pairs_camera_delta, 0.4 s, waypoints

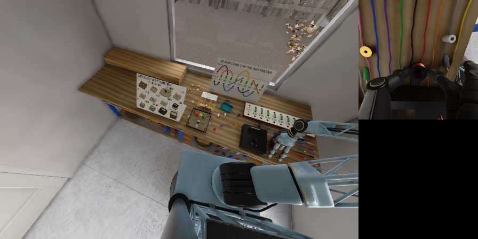R 708 187 901, -2 53 84, -33 79 -51, 36, tips 0 -31 176, 30 113 166, 0 28 178, -30 106 172. Base. Camera 1663, 0 -49 -87

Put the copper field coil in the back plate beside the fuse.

position x=+0 y=-5 z=-9 grip=-15 thumb thumb_x=+0 thumb_y=+9 thumb_z=-3 index index_x=+0 index_y=-13 index_z=+8 middle middle_x=+0 middle_y=-13 middle_z=-4 ring ring_x=+0 ring_y=+3 ring_z=-2 | base forward=+0 left=+0 turn_left=+0.0
